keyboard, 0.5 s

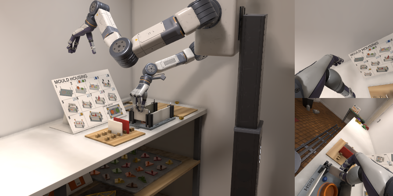R -35 566 1978, 1 100 -3, -59 -2 -81, 0, tips 15 38 124, 23 52 126, 6 53 125, -10 43 56, -22 42 51. L -307 239 1855, 0 100 0, 91 0 -40, 96, tips 15 12 123, 21 -106 124, 4 -106 125, -13 -107 122, -28 -104 102. Base. Camera 666, 0 25 97, 100 0 0

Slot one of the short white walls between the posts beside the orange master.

R> f20 w1
